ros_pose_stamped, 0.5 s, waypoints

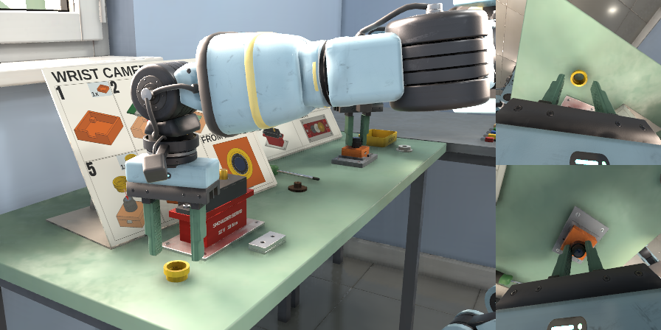R 490 28 54, 0 1 -100, -52 -85 -1, 26. L 289 715 45, -1 0 -100, 87 49 -1, 50. Base. Camera -238 1078 330, 70 -66 -26, -68 -73 0
right_pose: {position: {x: 0.4898, y: 0.0281, z: 0.0540}, orientation: {x: -0.963, y: 0.270, z: -0.001, w: 0.004}}
right_gripper: {position: 0.0261}
left_pose: {position: {x: 0.2888, y: 0.7154, z: 0.0451}, orientation: {x: -0.507, y: -0.862, z: 0.001, w: 0.003}}
left_gripper: {position: 0.0505}
base: {forward: 0.0000, left: 0.0000, turn_left: 0.000}

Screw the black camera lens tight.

right_pose: {position: {x: 0.4897, y: 0.0282, z: 0.0542}, orientation: {x: -0.783, y: 0.622, z: 0.002, w: 0.004}}
right_gripper: {position: 0.0411}
left_pose: {position: {x: 0.2887, y: 0.7154, z: 0.0450}, orientation: {x: -0.507, y: -0.862, z: 0.001, w: 0.003}}
